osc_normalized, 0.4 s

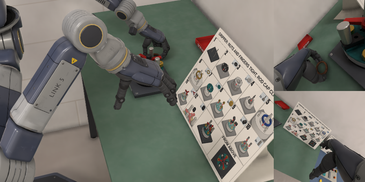R 375 -380 327, 0 0 -100, 100 0 0, 96, tips 15 -12 123, 21 106 124, 4 106 125, -13 107 122, -28 104 102. L 607 216 15, 2 -1 -100, -96 29 -2, 48, tips 15 -10 124, 24 -72 125, 6 -73 125, -10 -40 65, -21 -39 59. Base. Camera 199 -973 865, 20 74 -64, 96 -28 -2

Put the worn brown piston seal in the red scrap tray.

[0.000, 0.000, 0.000, 0.000, 0.000, 0.000, -1.00, 0.000, 0.000, 0.000, 0.000, 0.000, 0.000, 0.000, 0.000, 0.000, 0.000, 0.000, 0.000, 0.000, 0.000, 0.000, -0.001, -0.004, 0.031, 0.000, 0.000, 0.000, 0.32, 0.000, 0.000, 0.000, 0.000, 0.000, 0.000, 0.000, 0.000, 0.000, 0.000, -0.006, -0.003, 0.000, 0.000, -0.007, 0.000, 0.000, 0.000]
